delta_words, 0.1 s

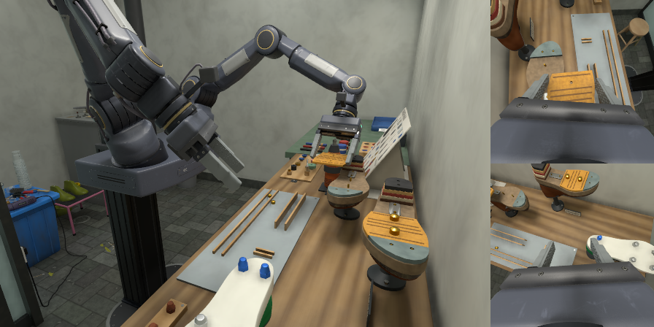R -22 183 476, 67 74 -3, -5 0 -100, 70. L 235 261 792, -37 77 -52, -81 0 58, 92. Base. Camera 1249, -1 33 94, 100 2 0

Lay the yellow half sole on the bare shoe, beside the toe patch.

R right 0 L right 15 down 6 near 21 tipnear 2 tipleft 1 close 2 B500500500
